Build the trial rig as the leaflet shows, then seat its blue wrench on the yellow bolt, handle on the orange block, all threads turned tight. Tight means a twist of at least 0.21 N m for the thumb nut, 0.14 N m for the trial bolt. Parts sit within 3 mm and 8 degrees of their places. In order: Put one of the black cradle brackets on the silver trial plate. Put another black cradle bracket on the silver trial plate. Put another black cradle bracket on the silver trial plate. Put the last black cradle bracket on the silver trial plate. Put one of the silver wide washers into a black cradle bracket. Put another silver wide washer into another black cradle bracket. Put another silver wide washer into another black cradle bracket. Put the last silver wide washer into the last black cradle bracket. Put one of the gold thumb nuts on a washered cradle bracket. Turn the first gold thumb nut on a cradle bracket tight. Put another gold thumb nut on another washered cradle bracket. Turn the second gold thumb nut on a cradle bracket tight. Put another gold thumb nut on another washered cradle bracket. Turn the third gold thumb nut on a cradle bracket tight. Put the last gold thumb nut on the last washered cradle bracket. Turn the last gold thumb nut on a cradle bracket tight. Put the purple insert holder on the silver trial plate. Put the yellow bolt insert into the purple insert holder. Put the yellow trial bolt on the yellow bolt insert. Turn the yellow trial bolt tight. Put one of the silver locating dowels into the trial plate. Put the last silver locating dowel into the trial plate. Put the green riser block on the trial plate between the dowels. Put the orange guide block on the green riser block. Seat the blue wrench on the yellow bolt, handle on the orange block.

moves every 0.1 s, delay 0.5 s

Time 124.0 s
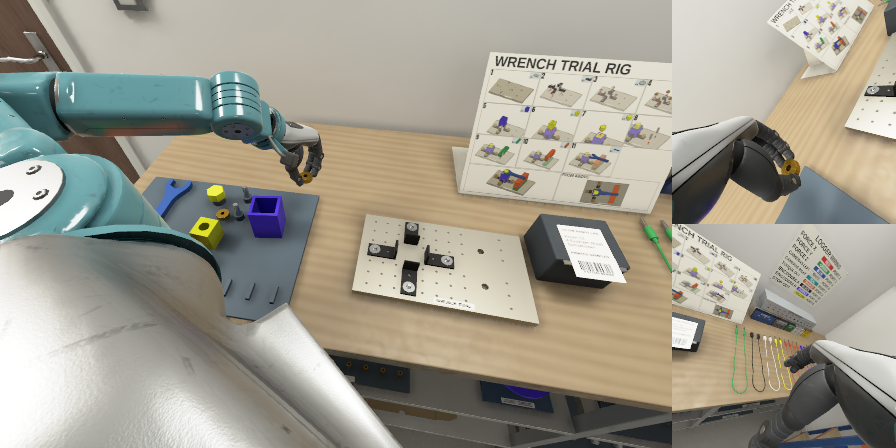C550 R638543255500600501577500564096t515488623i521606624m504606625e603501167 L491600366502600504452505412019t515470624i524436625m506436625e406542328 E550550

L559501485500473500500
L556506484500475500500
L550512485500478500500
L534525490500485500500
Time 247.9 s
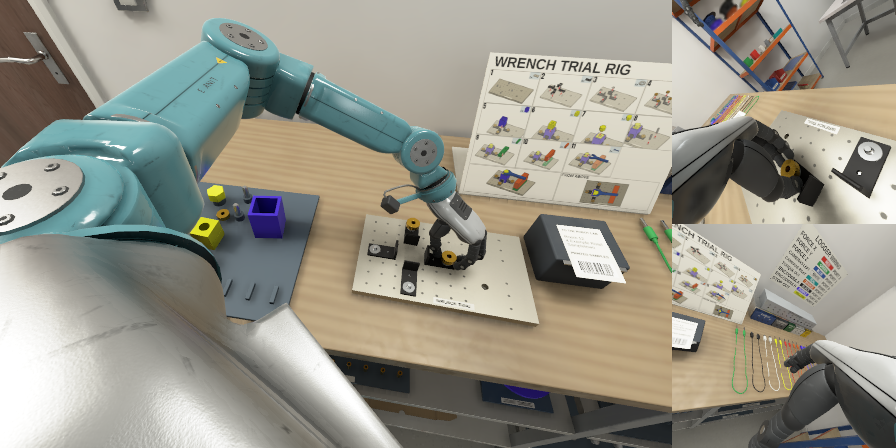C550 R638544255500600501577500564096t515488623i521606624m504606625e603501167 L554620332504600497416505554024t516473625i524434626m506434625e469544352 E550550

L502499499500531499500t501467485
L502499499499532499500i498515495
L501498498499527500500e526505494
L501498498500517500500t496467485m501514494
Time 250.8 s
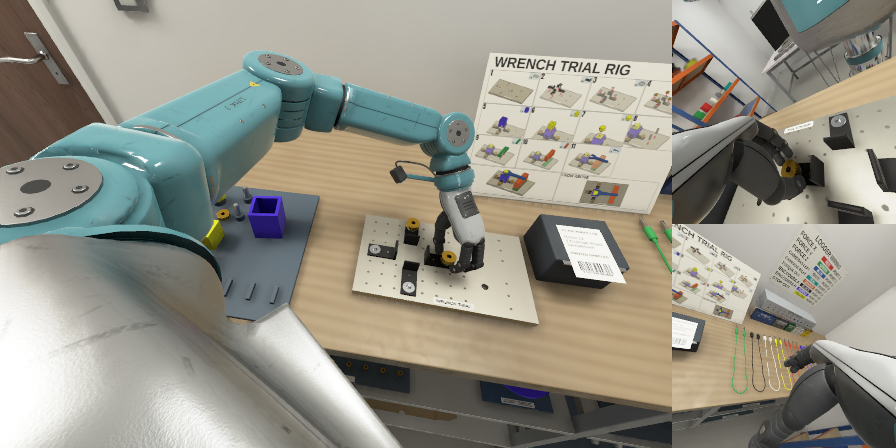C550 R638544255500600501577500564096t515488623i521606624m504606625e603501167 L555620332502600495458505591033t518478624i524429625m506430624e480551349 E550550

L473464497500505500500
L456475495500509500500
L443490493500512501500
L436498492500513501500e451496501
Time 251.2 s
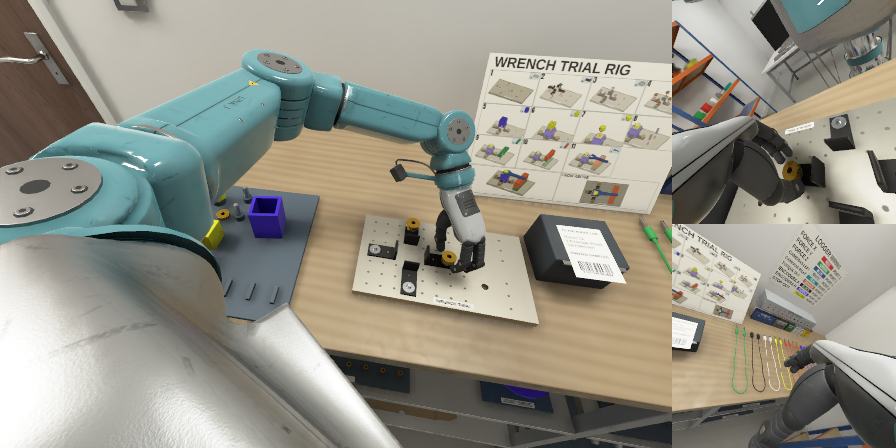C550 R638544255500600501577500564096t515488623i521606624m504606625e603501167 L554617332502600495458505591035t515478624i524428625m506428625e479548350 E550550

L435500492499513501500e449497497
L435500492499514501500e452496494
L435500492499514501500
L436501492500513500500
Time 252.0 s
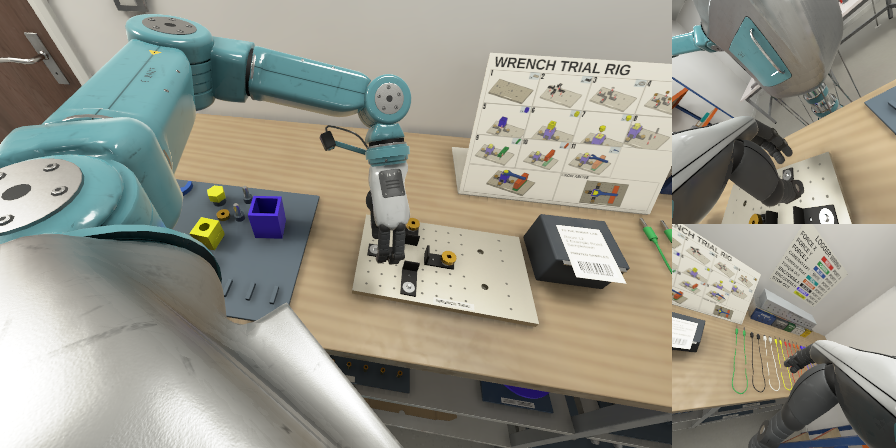C550 R638544255500600501577500564096t515488623i521606624m504606625e603501167 L513604326501600495486505599035t515478624i524428625m506428625e442540350 E550550

L435501492500513501500
L435500492500514501500
L435500492500514501500e461497456
L435500492500513502500e464496452
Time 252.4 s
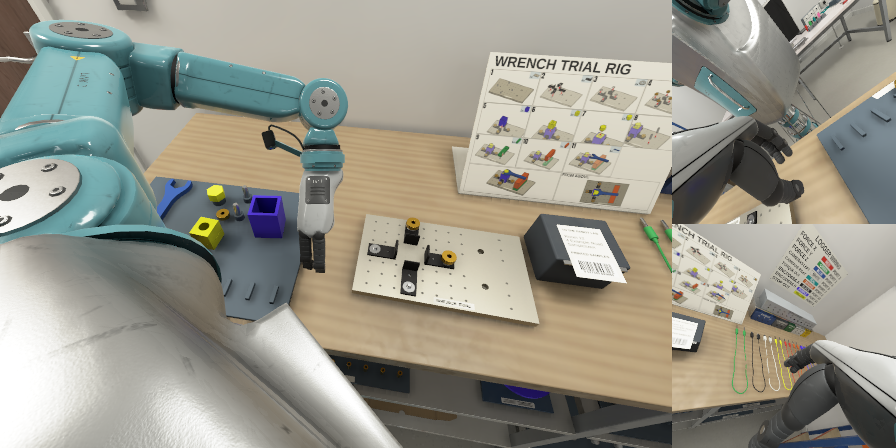C550 R638543255500600501577500564096t515488623i521606624m504606625e603501167 L486604323501600495505505600035t515478624i524428625m506428625e421540340 E550550

L438503492499513501500e470486454
L450515493499511501500e483484469
L465527496500507502500
L482529499500504502500
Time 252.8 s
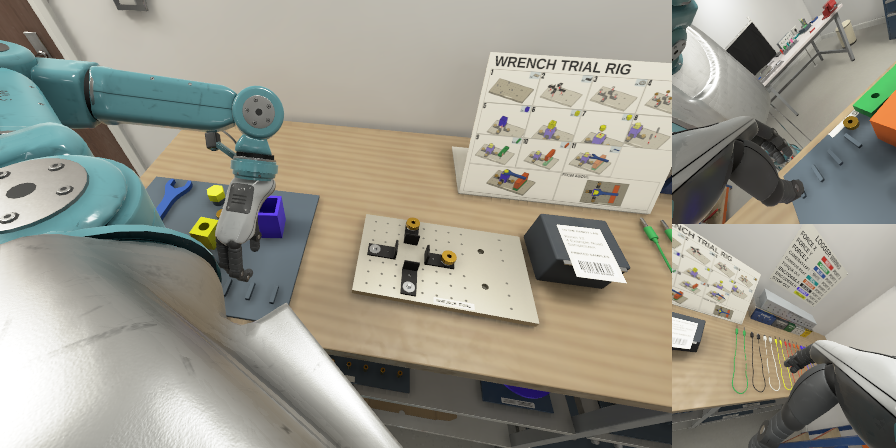C550 R638543255500600501577500564096t515488623i521606624m504606625e603501167 L458604319500600496524504597035t515478624i524428625m506428625e402539322 E550550

L493523500
L499512500
hold
L500500500
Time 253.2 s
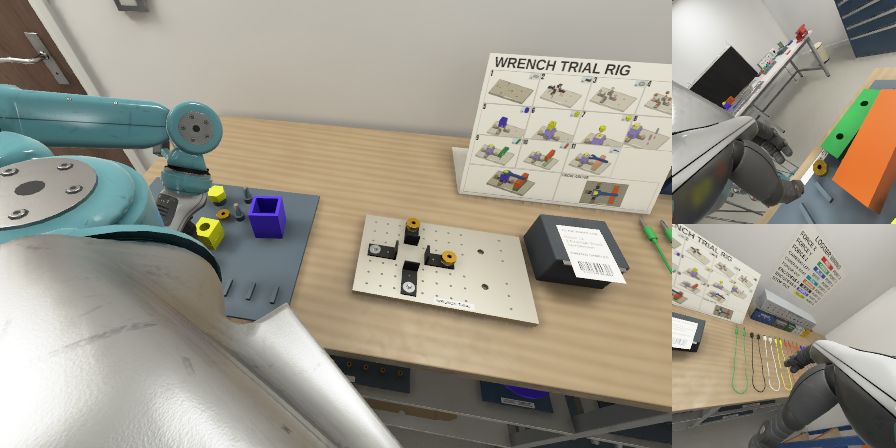C550 R638544255500600501577500564096t515488623i521606624m504606625e603501168 L436609316499600495539505592035t515478624i524428625m506428625e394534309 E550550

hold
hold
L500507499
L501514499501500499500
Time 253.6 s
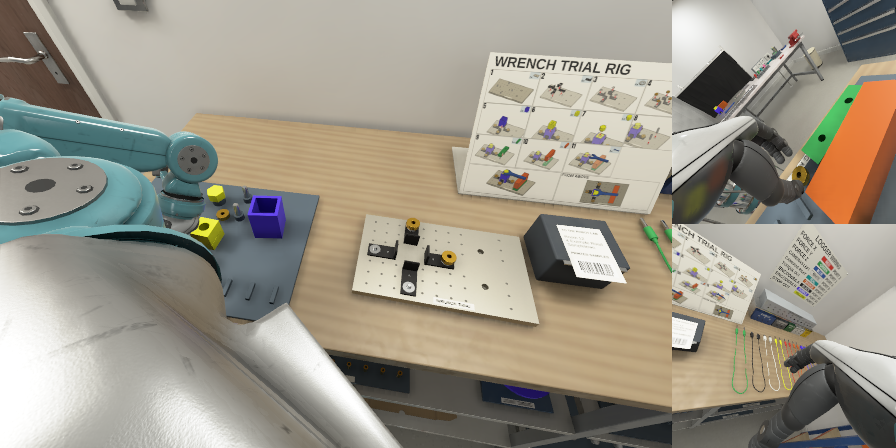C550 R638544255500600501577500564096t515488623i521606624m504606625e603501167 L432617316497600495541505591035t515478624i524428625m506428625e395534311 E550550

L500516500
L500513500
L500508500
hold
hold
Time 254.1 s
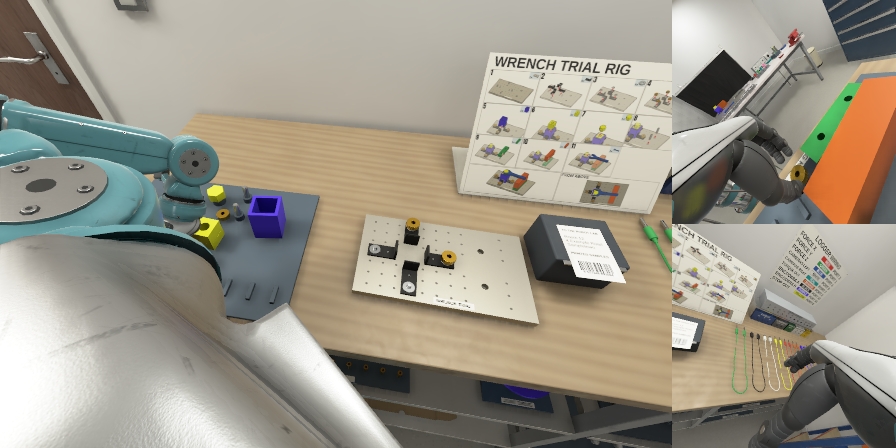C550 R638544255500600501577500564096t515488623i521606624m504606625e603501167 L432620316498600496541505591035t515478624i524428625m506428625e395535312 E550550

hold
Lt500495500i500506500m500505500
Lt500490500i500510500m500510500
Lt501494499i500503499m500503499
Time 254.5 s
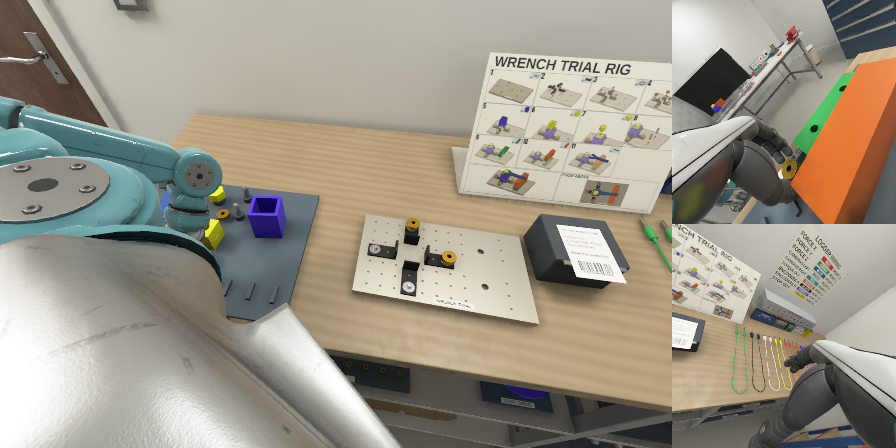C550 R638544255500600501577500564096t515488623i521606624m504606625e603501167 L432623316498600496541504591035t515478624i524428625m506428625e396535314 E550550

Lt500501500i500502500m500501500
Lt500496499i499504499m500503499
Lt501486496i499509498m500509497
Lt502478493i498512496m500511496
Li499511497
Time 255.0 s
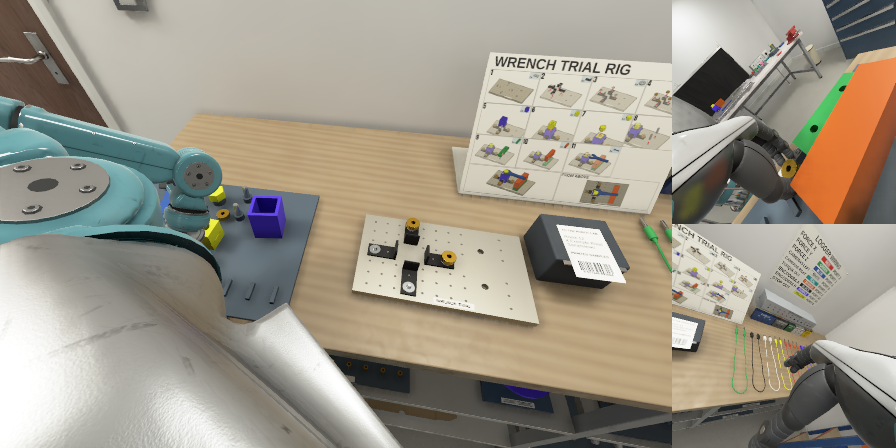C550 R638544255500600501577500564096t515488623i521606624m504606625e603501167 L432623316498600496541504591023t515473624i524434625m506434625e396535314 E550550

hold
Lt502479494m500509497
Lt502479493m500510496
Li498511496
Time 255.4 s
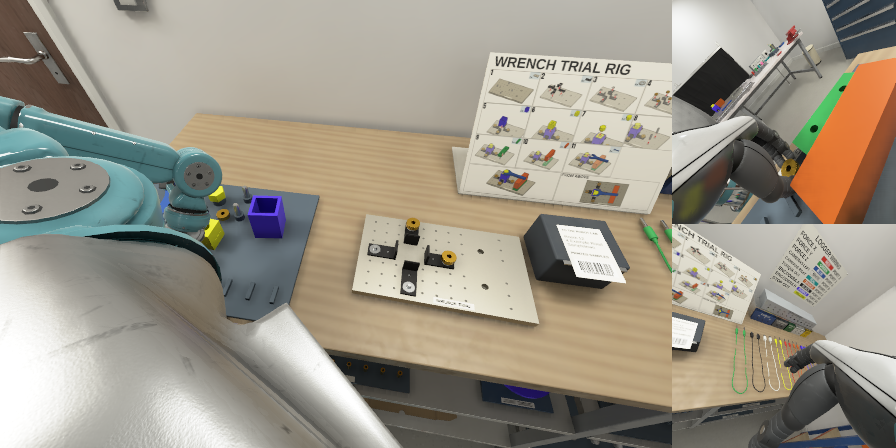C550 R638544255500600501577500564096t515488623i521606624m504606625e603501167 L432623316498600496541504591020t515471623i524436625m506436624e396535314 E550550

Lt502479493m499511496
L500493500t502478492i497512496e498503495
L500482500
L501469502500499500500
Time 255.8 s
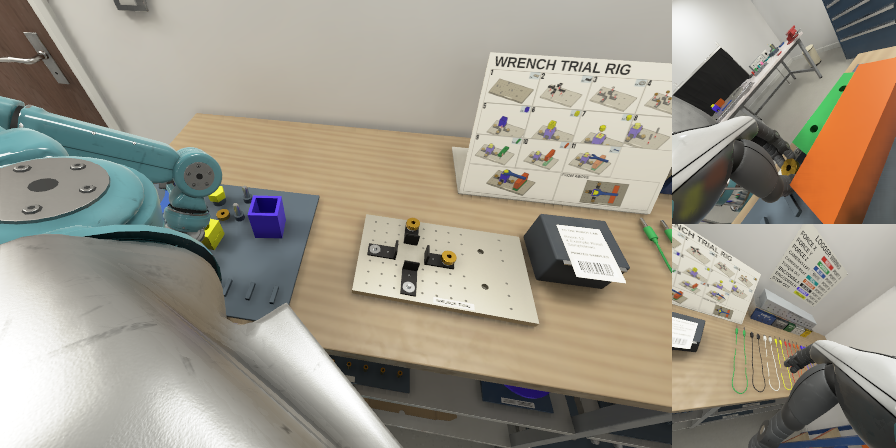C550 R638544255500600501577500564096t515488623i521606624m504606625e603501167 L432623316498600496541504591019t516470624i525436625m507436625e396535314 E550550

L502456505
L507459520500497500500e501492500
L515477542500493500500
L521493557499489500500
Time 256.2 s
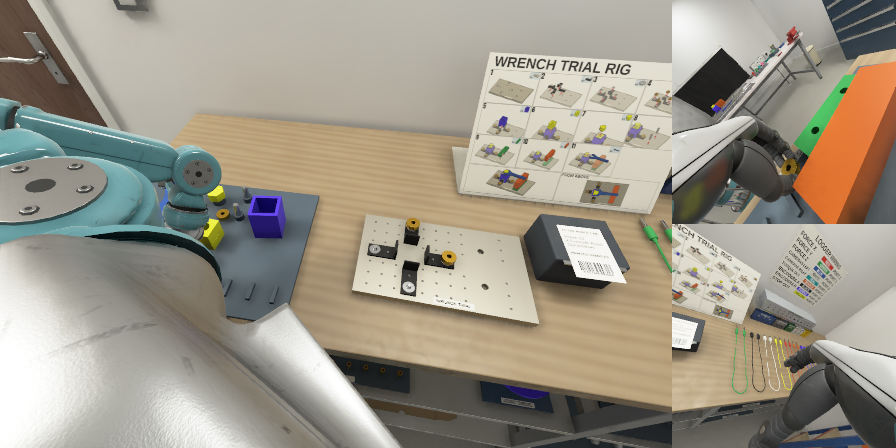C550 R638544255500600501577500564096t515488623i521606624m504606625e603501167 L433620316498600496541504591019t516470624i524436625m506436625e395535312 E550550

L525499563499487500500
L527500561500484500500
L529500559501480500500
L531500555501476500500
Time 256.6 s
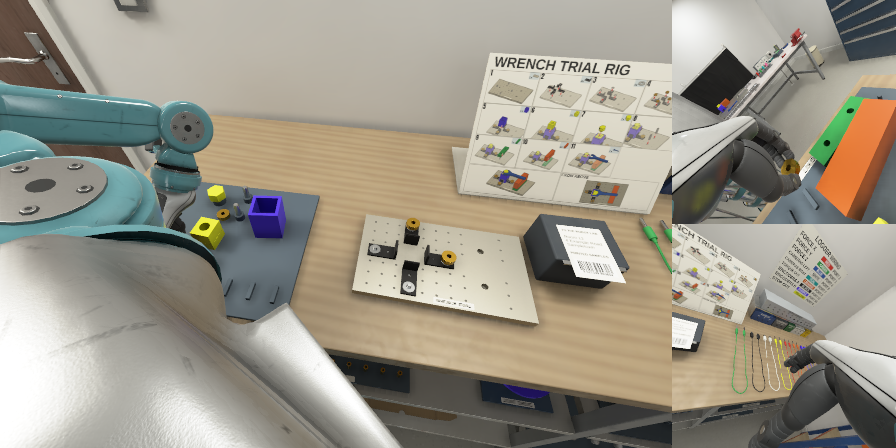C550 R638544255500600501577500564096t515488623i521606624m504606625e603501168 L436605325498600496536504593019t516470624i524436625m506436625e395533313 E550550

L534500548501471500500
L535501537501467500500
L534500527501465500500
L531500518501465500500
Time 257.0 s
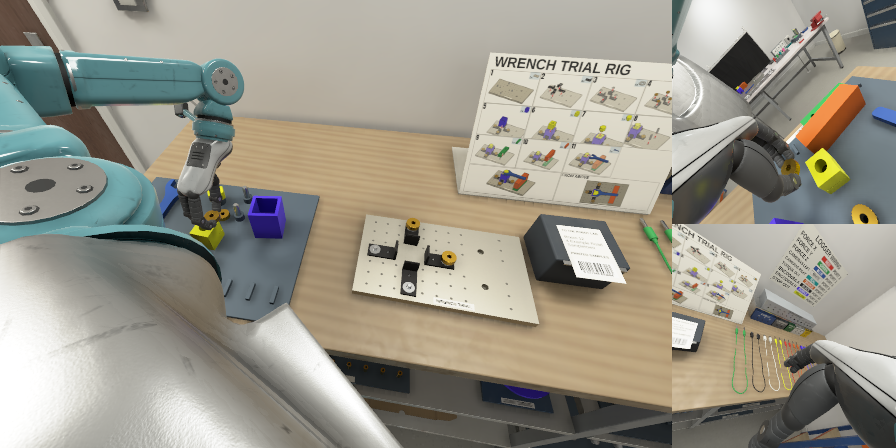C550 R638544255500600501577500564096t515488623i521606624m504606625e603501167 L447605351499600495513505599019t516470624i524436625m506436625e408537330 E550550

L529500510501465500500
L528500504501465500500
L527500499501465500500
L526500495500465500500
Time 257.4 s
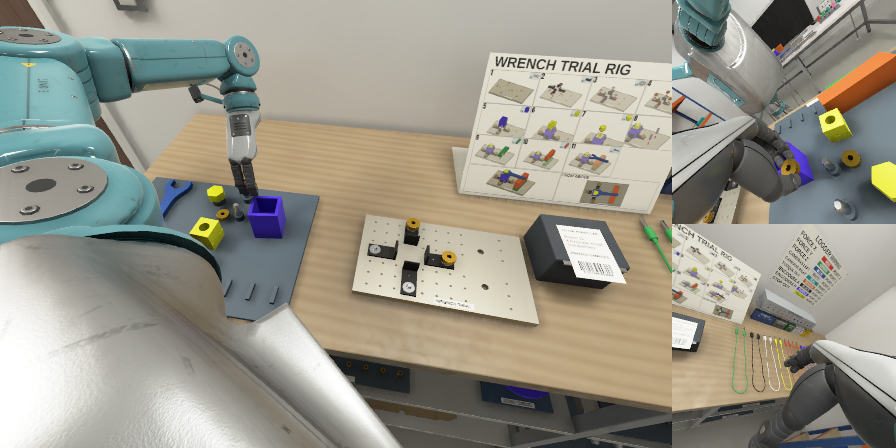C550 R638544255500600501577500564096t515488623i521606624m504606625e603501167 L461605367502600495468505595019t516470624i524436625m506436625e419540339 E550550

L526500493500465499500
L526501491501465499500e481497485
L525501489501465500500e483497484
L523500488500467500500e487496487
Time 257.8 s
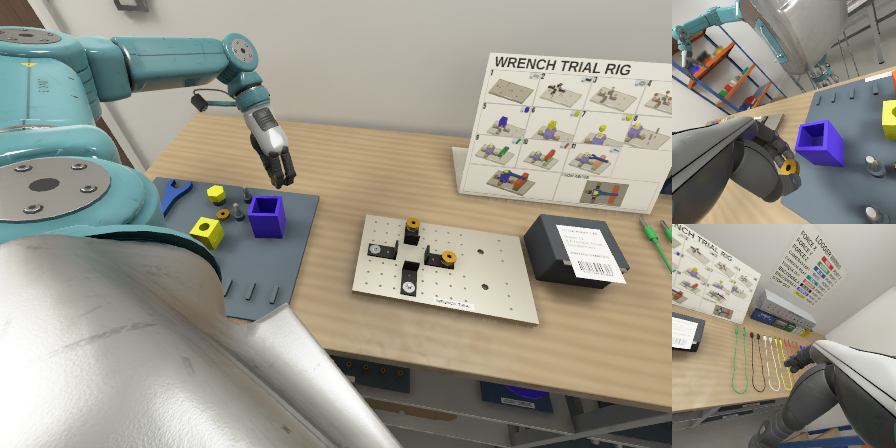C550 R638544255500600501577500564096t515488623i521606624m504606625e603501167 L473605370503600497426504567019t516470624i524436625m506436625e416539337 E550550

L521500487500470499500t501478492m500511495e489495489
L519499488501474499500
L516499488500477499500
L514500489500479499500
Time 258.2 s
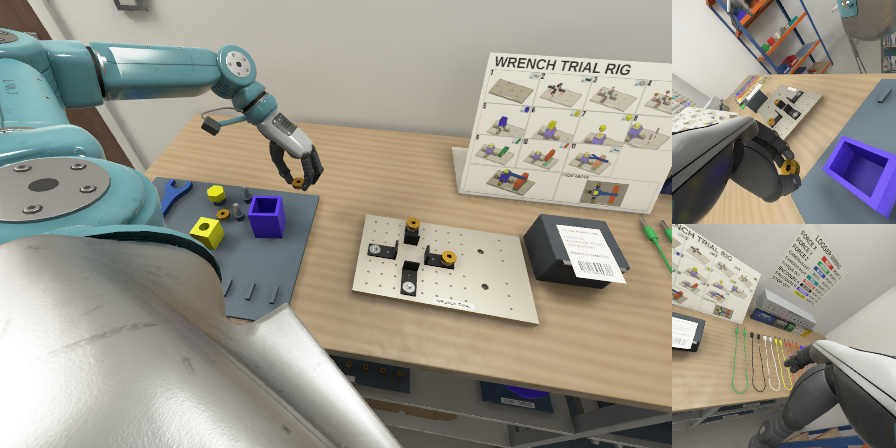C550 R638544255500600501577500564096t515488623i521606624m504606625e603501167 L484605367503600499403503523019t516470624i524436625m506436625e409538331 E550550

L514500490500481499500
L514499490500481499500
L514500490500480500500
L514500489500479500500
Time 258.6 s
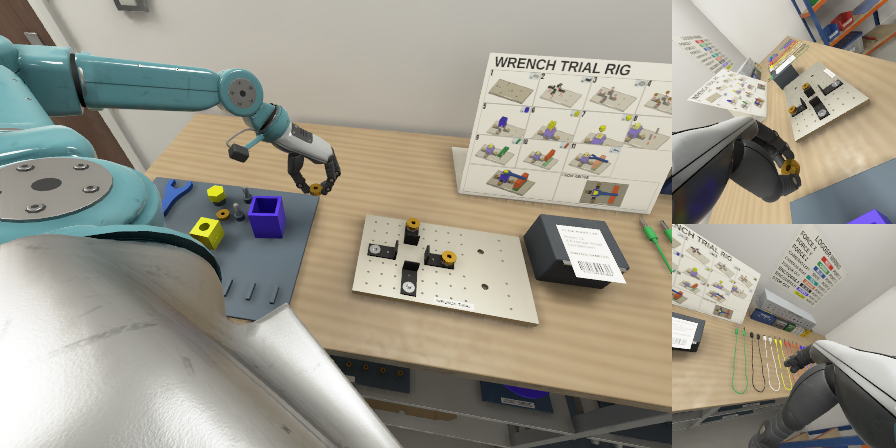C550 R638544255500600501577500564096t515488623i521606624m504606625e603501167 L492605362503600501401503484019t515470624i524436625m506436625e406536328 E550550

L515500489500478500500
L517500488500475500500
L520499485501472499500
L522499483501469499500
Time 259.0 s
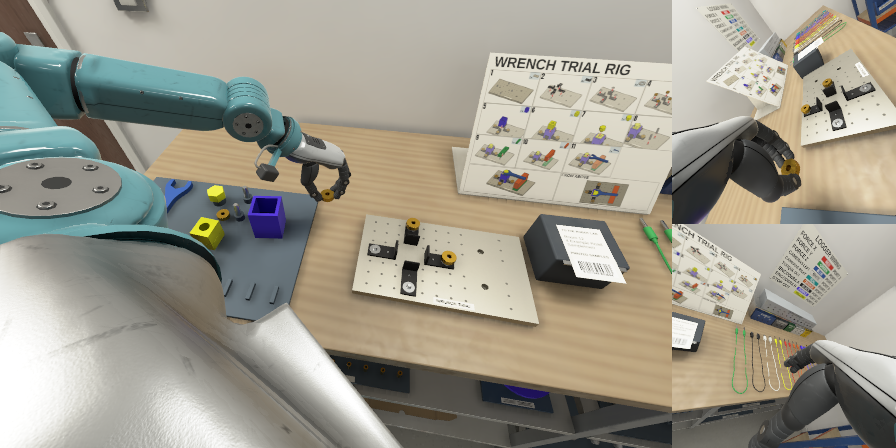C550 R638544255500600501577500564096t515488623i521606624m504606625e603501167 L498605357503600502410504457019t515470624i524436625m506436625e408536329 E550550

L524500481500466500500
L524500480500465500500e569521532
L524501480500465500500e577518526
L521509481500468500500e574518516
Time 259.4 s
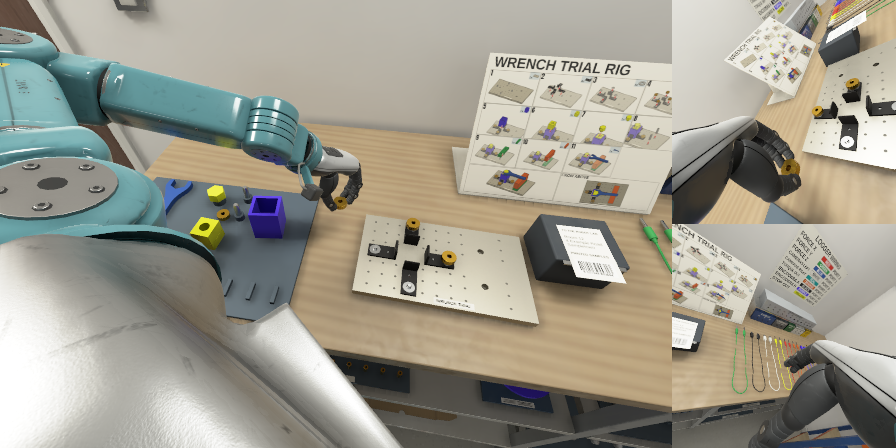C550 R638544255500600501577500564096t515488623i521606624m504606625e603501167 L505605352503600503431504428019t515470624i524436625m506436625e415540336 E550550

L518522483500473501500e563523507
L512529488500482501500e543523500
L506527495500492501500e520516498
L501518499t500478492
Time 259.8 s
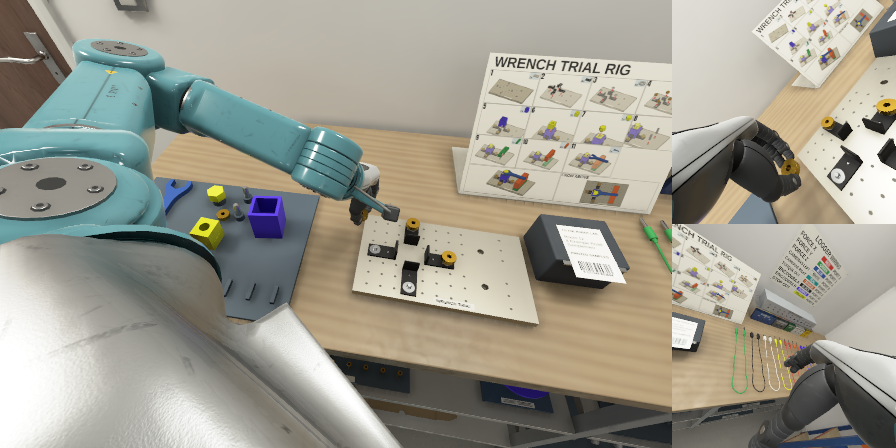C550 R638544255500600501577500564096t515488623i521606624m504606625e603501167 L515605344502600504474504404019t515470624i524436625m506436625e442548349 E550550

L499508500500500500500
hold
L500500500
hold
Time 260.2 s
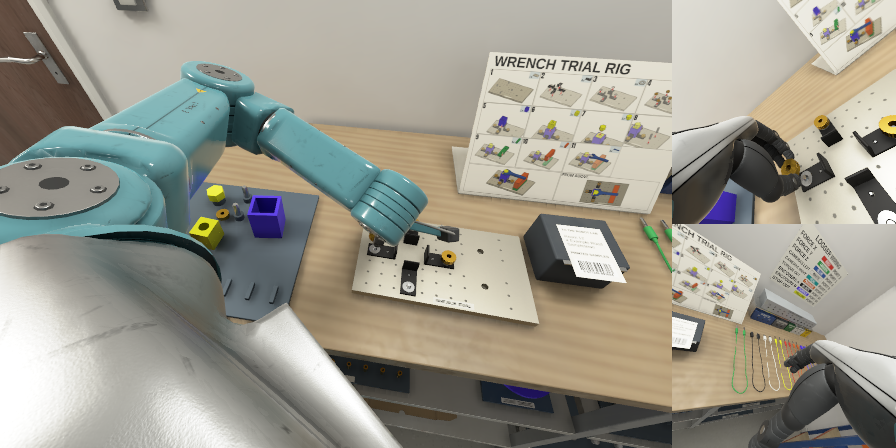C550 R638544255500600501577500564096t515488623i521606624m504606625e603501167 L520615339500600505501505400019t515470624i524436625m506436625e460556350 E550550

hold
hold
hold
L500502500
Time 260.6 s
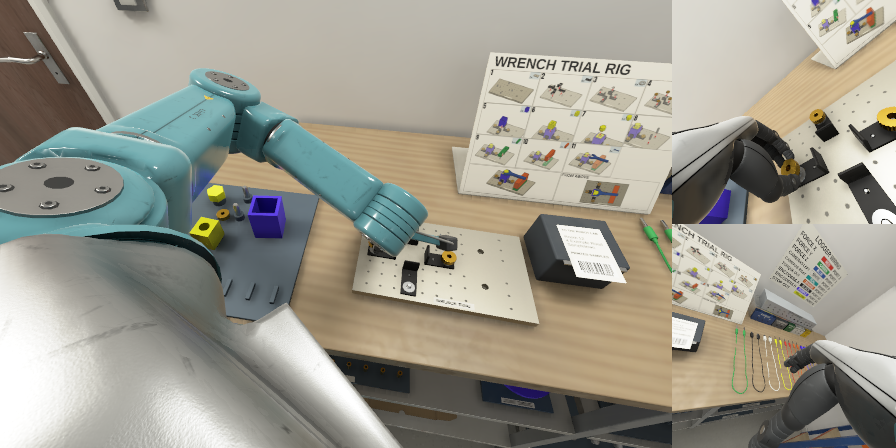C550 R638544255500600501577500564096t515488623i521606624m504606625e603501167 L520617339500600505501505400019t514470623i524436625m506436625e461557350 E550550

L501504499
L501505499
L500504500
L499503500
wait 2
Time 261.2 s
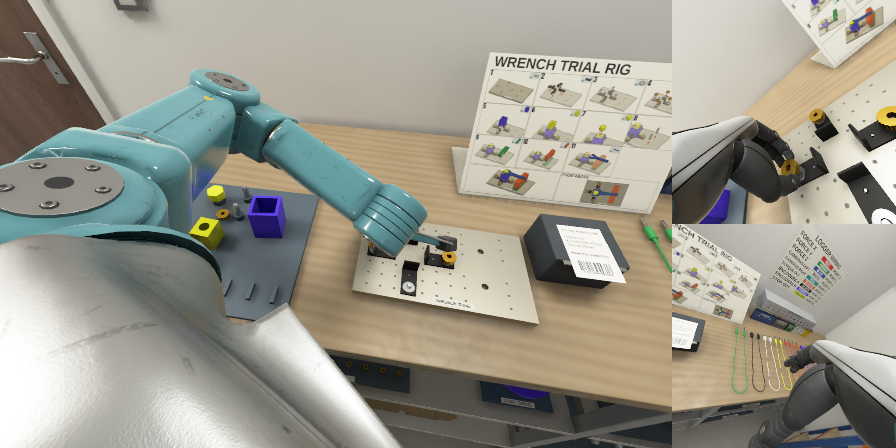C550 R638544255500600501577500564096t515488623i521606624m504606625e603501167 L520618339500600505501505400019t514470623i524436625m506436625e461557350 E550550

L500501500500511500500
L499502501500524500500
L499502501500538500500
L499502501500548500500
L499502501500553500500t503477492e445478490
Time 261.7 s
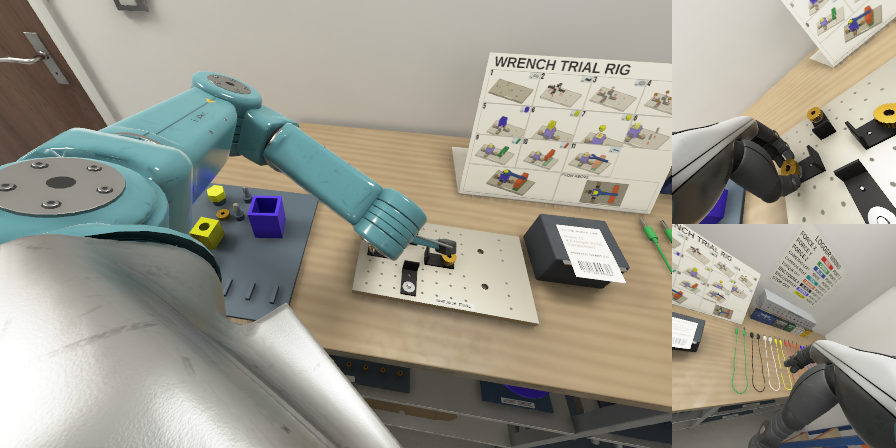C550 R638544255500600501577500564096t515488623i521606624m504606625e603501167 L521619339500600505501505400019t514470623i523436625m506436625e461558350 E550550

L499502501500552500500
L499502501500546500500
L499502501499541500500
L500502501499535500500
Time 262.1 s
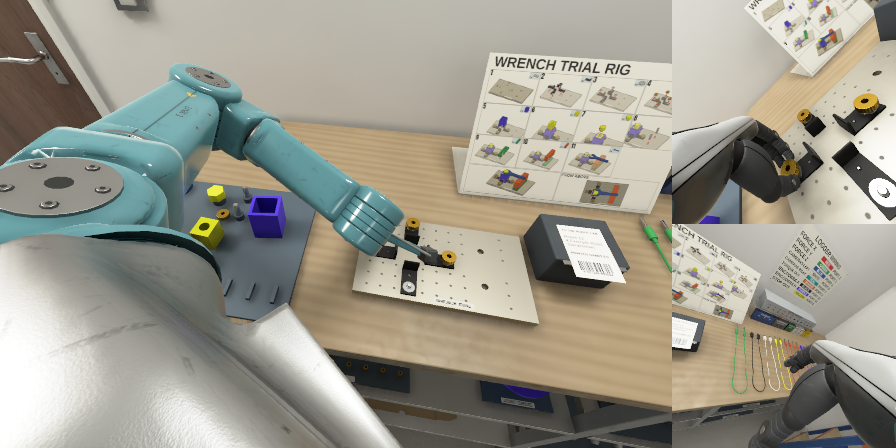C550 R638544255500600501577500564096t515488623i521606624m504606625e603501168 L521619339502600504462505408019t514471623i523437625m506436624e446552349 E550550

L500502501500530500500
L500502501500526500500
L500502501499523500500
L500502501499521499500
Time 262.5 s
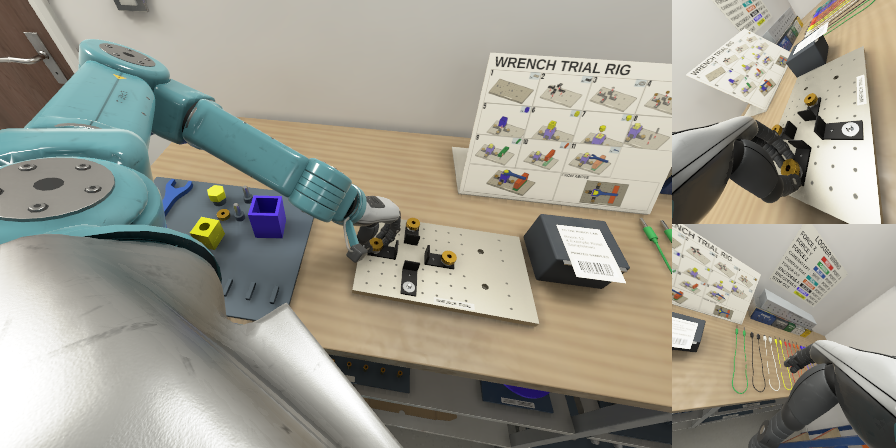C550 R638544255500600501577500564096t515488623i521606624m504606625e603501167 L520619338503600502411504455019t515471624i523437625m506437624e430545345 E550550

L500502500500521499500
L500502500500521500500e510495505
L500502500500523501500
L500502501500526500500
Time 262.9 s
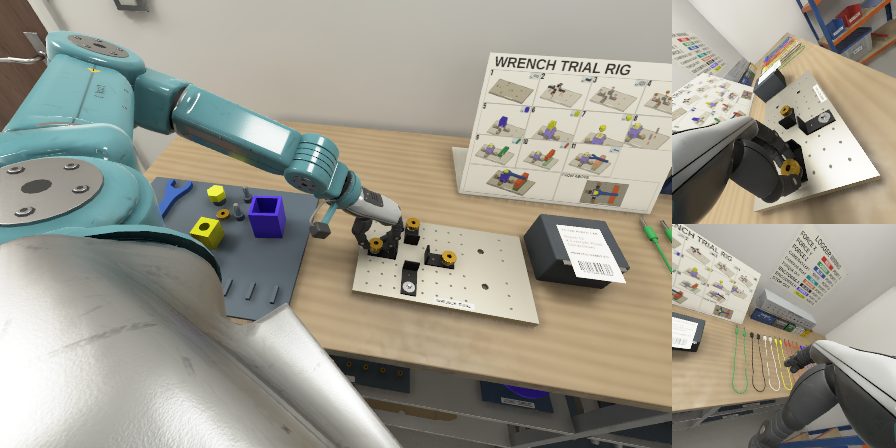C550 R638544255500600501577500564096t515488623i521606624m504606625e603501167 L520619339504600500400504495019t515471624i523437625m506437624e428543344 E550550

L500502500500530500500
L500502500500536500500
L501502500499543500500
L501502500499550500500
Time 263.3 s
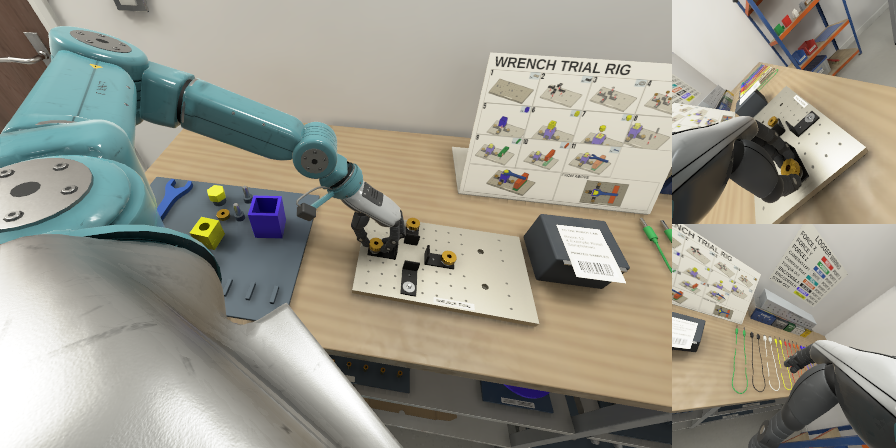C550 R638544255500600501577500564096t515488623i521606624m504606625e603501167 L520619339504600499403504526019t516471624i523437625m506437624e431542346 E550550

L501502500499554500500e551506510
L501502500500556500500t500477492m500509496
L501501499500556500500
L501502499500556500500e552502499
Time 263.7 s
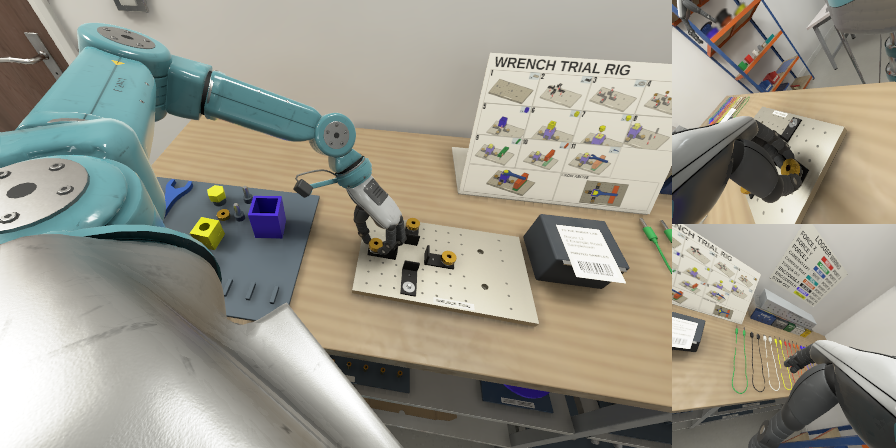C550 R638544255500600501577500564096t515488623i521606624m504606625e603501168 L520619339503600498426504567019t516471624i523437625m506437624e441544349 E550550

L501502499500556501500
L501502499500556501500
L501502499500555500500e536497493
L501502499500555500500
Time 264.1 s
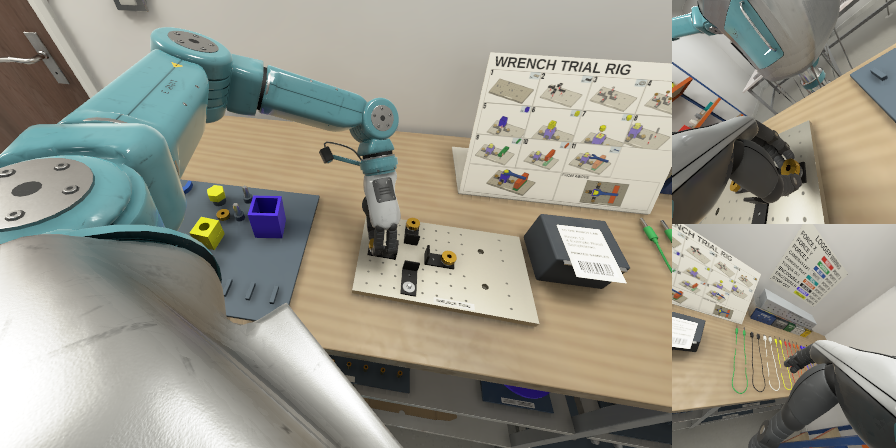C550 R638544255500600501577500564096t515488623i521606624m504606625e603501167 L520619339501600496494504600019t516471624i523437625m506437624e461546352 E550550

L501501499500554500500
L501501499500545501500e516494496
L500502499500533501500
L500501499500518500500
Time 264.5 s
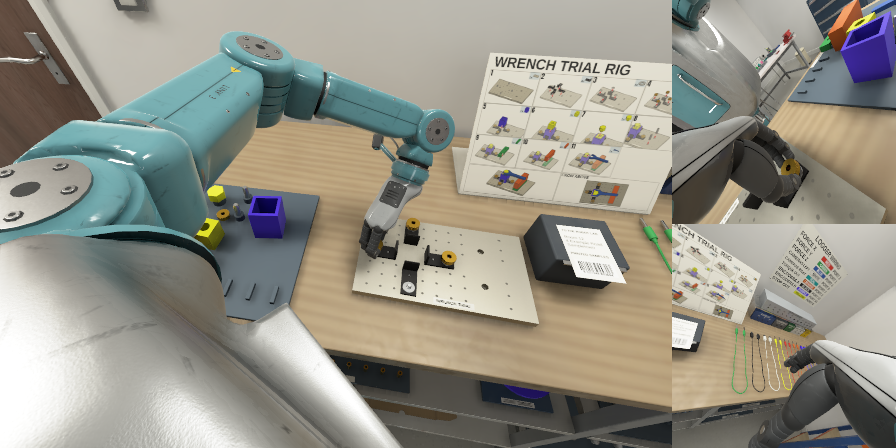C550 R638544255500600501577500564096t515488623i521606624m504606625e603501167 L520619339497600497568504573019t516471624i523437625m506437624e479546350 E550550

hold
hold
hold
L500502499500502501500t500483495i499509498m500508498
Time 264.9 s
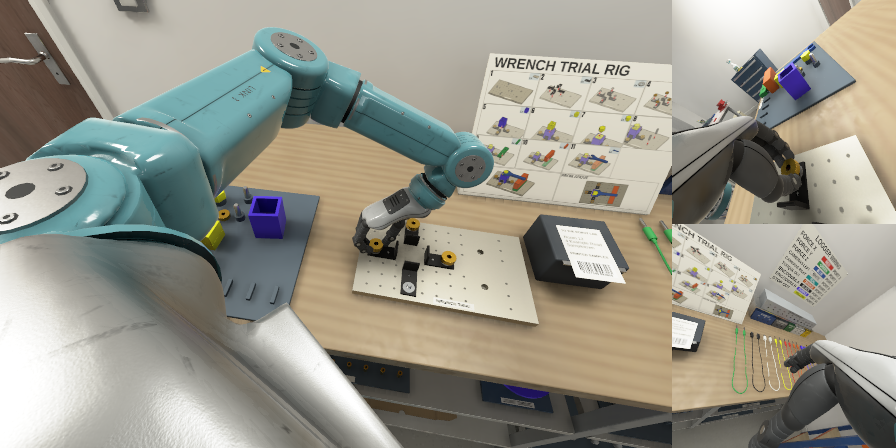C550 R638544255500600501577500564096t515488623i521606624m504606625e603501167 L521619339496600499599504512019t515471623i524436625m506436624e486543348 E550550

L500502499500503500500t500494498i500503499m500503499
L500502499500503500500t500501500i500499500m500499500
L500501500500501500500t500501500
L500498500500490500500t499502500i499498500m500498500
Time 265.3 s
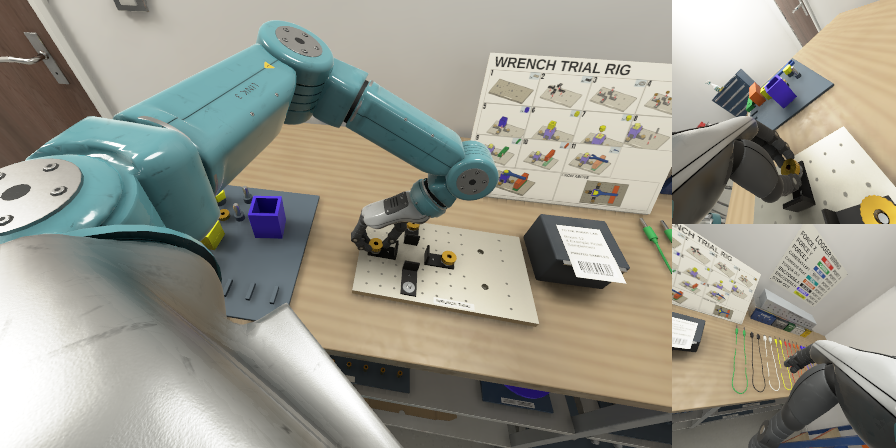C550 R638544255500600501577500564096t515488623i521606624m504606625e603501167 L521619339496600500600504502019t515471623i524436625m506436624e486543348 E550550

L500495500500477500500t500502500i500498500m500498500
L500493500500461500500t500503500i500497500m500496500e490501503
L499493501500450500500m500498500e483501505
L499496501499445500500i500498500e476503506
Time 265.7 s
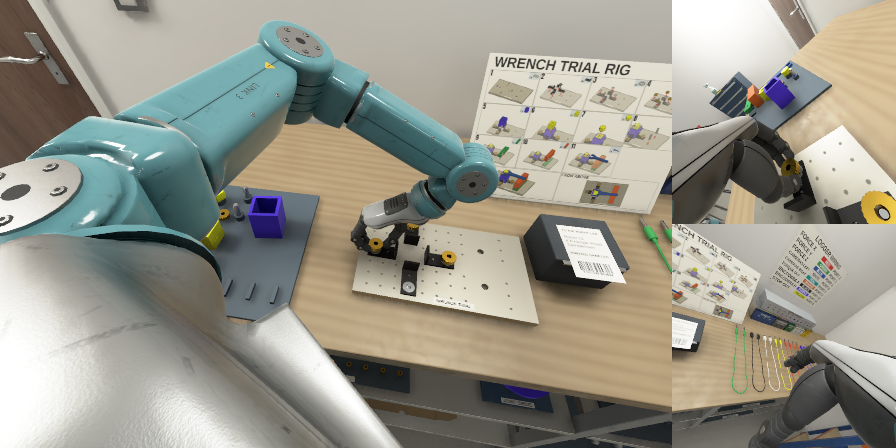C550 R638544255500600501577500564096t515488623i521606624m504606625e603501167 L521619339496600500600504499023t516472624i524435625m506435624e486543348 E550550

L499499501499443500500m500499500e469504507
L500500500500443500500t500501501i500499500
L499500500500444500500i500499500m500498501
L499500500500444500500e450499502
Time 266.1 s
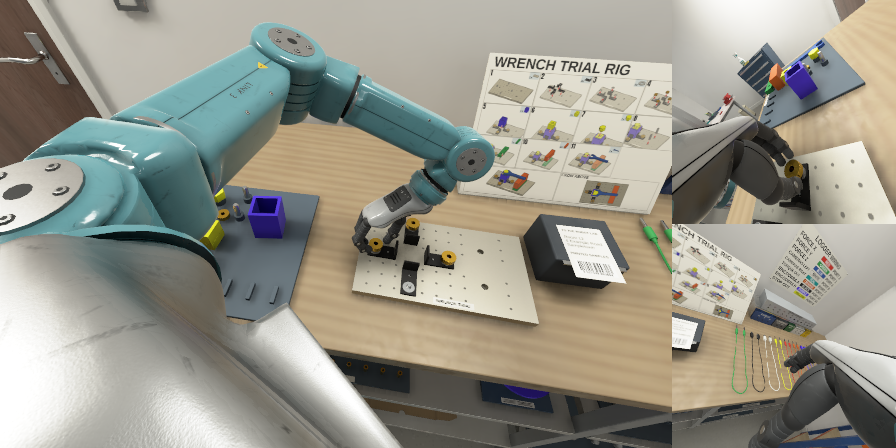C550 R638544255500600501577500564096t515488623i521606624m504606625e603501167 L521617339496600499587504549029t515475624i524432625m506432625e482544349 E550550

L499500500500443500500
L499500500500443499500
L499500500500444499500e447493491
L499500499500448499500
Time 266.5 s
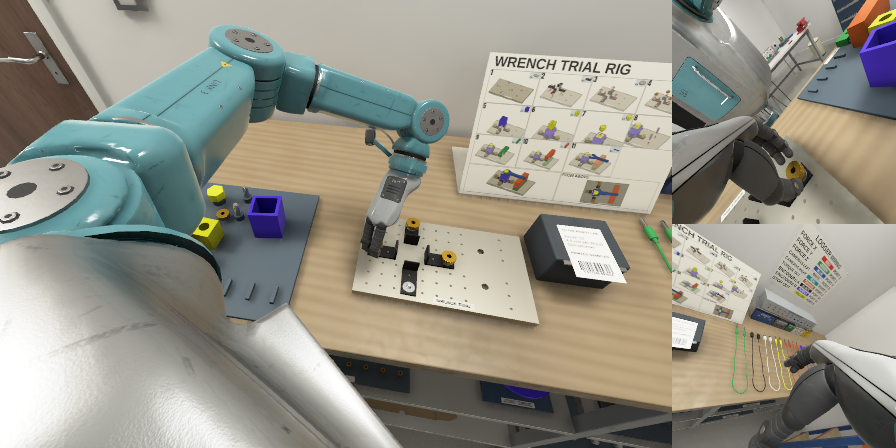C550 R638544255500600501577500564096t515488623i521606624m504606625e603501167 L520616339498600496522504597031t515476624i524430625m506431625e466545352 E550550

L500500499500453499500
L500500499500461499500
L500500499500468499500
L500500499500473499500
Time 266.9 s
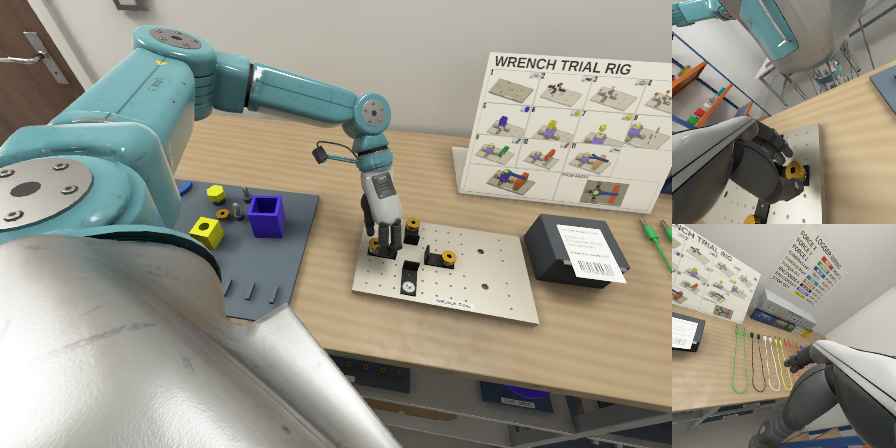C550 R638543255500600501577500564096t515488623i521606624m504606625e603501167 L520616339501600496442504581032t515477625i524430625m506430626e444543350 E550550

L500500499500477500500
L500500499500479500500
L500500499500479500500
L500500499500478500500
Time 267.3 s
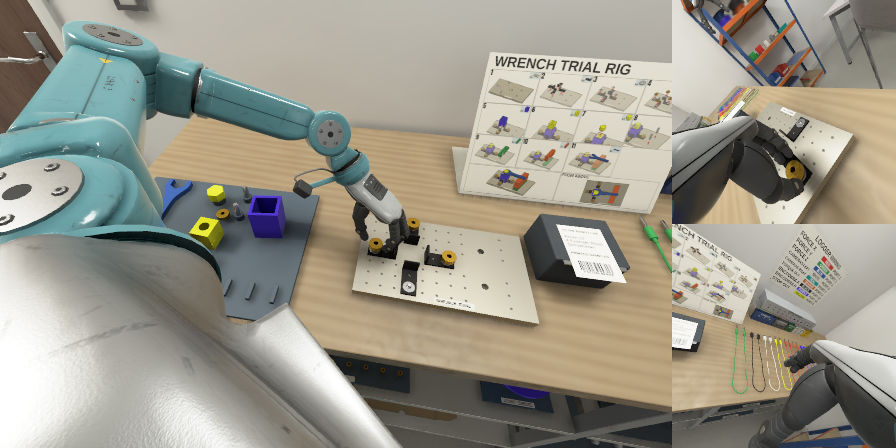C550 R638543255500600501577500564096t515488623i521606624m504606625e603501167 L520616339504600498406504535032t515477625i524430625m506430626e431542346 E550550

L500500500500477500500
L500500500501473500500
L500500500501469500500
L501499501500463499500
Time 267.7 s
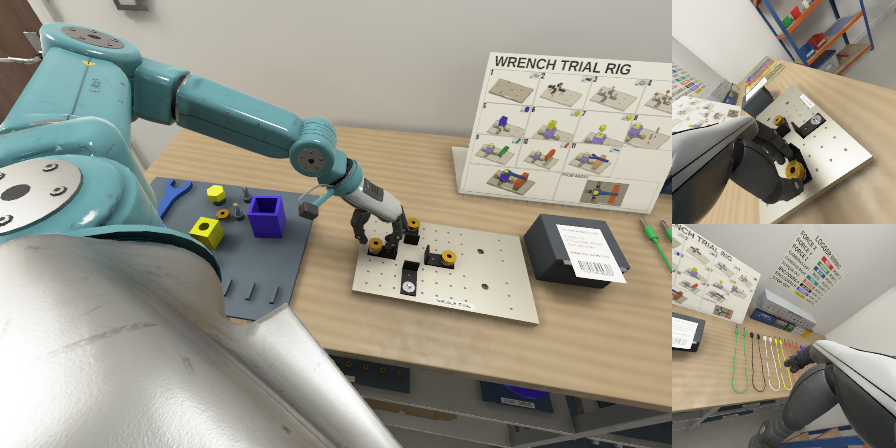C550 R638543255500600501577500564096t515488623i521606624m504606625e603501167 L520616339504600499400504503032t515477625i524430625m506430626e427542344 E550550

L501499501500458499500e528507511
L501499500500452499500
L502500500501447500500
L501503499500444501500e564519512
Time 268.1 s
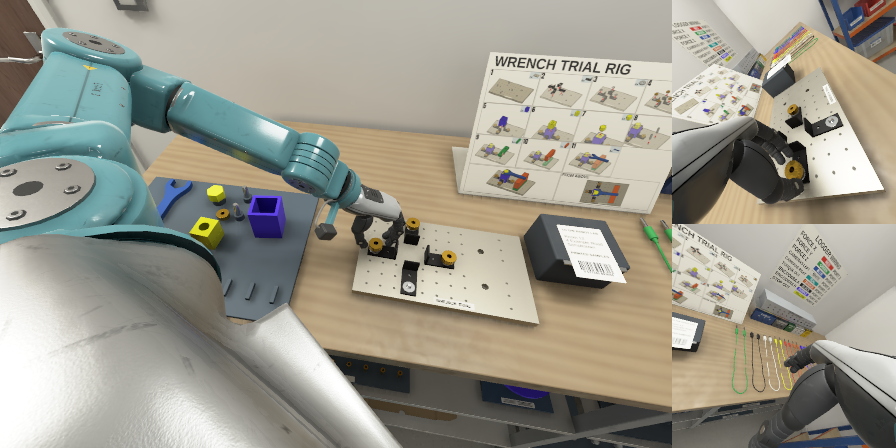C550 R638543255500600501577500564096t515488623i521606624m504606625e603501167 L520616338504600502406504465032t515477625i524430625m506430626e428544344 E550550

L500505499500445501500
L500506499501455501500
L500506499501467501500
L500504499500482501500
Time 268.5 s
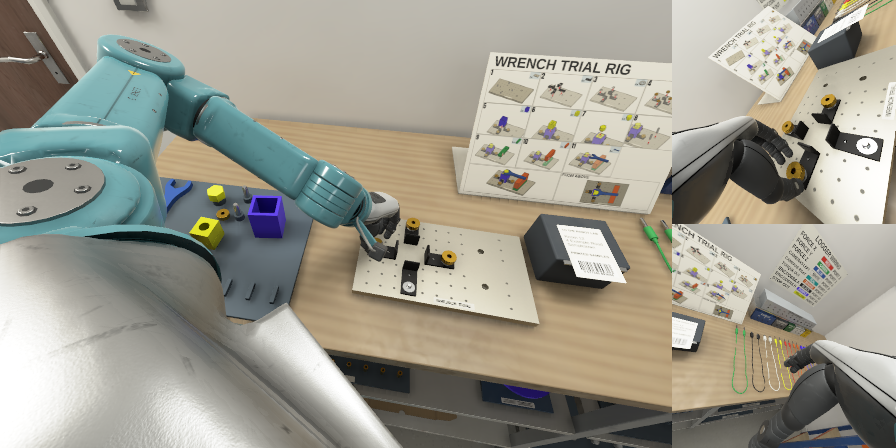C550 R638543255500600501577500564096t515488623i521606624m504606625e603501167 L520616339503600503450505414032t515477625i524430625m506430626e444549349 E550550

hold
hold
hold
L500500501500501500500t500494500i500505500m500506500e501496501
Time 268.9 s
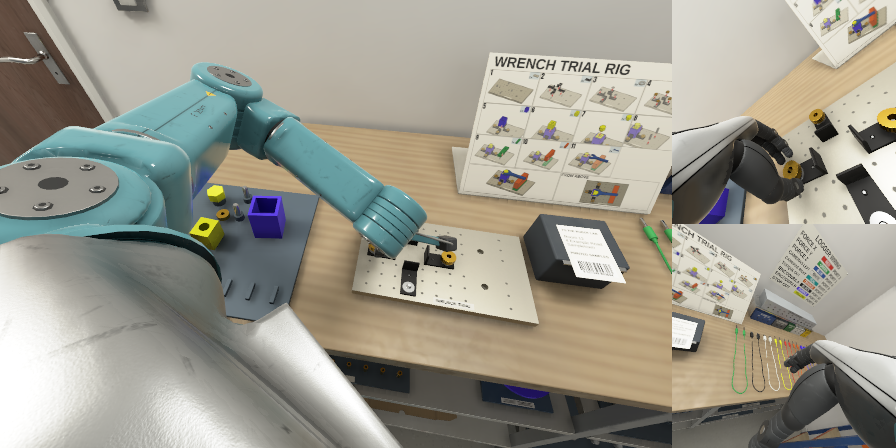C550 R638544255500600501577500564096t515488623i521606624m504606625e603501167 L520618339500600505514505401032t515477625i524430625m506430626e464557350 E550550

L500500501500503500500
L500500500500504500500t500494500i500505500m500506500
L500500500500504500500t500498500i500501500m500501500
L499500501500503500500t500489497i499504499m500504498
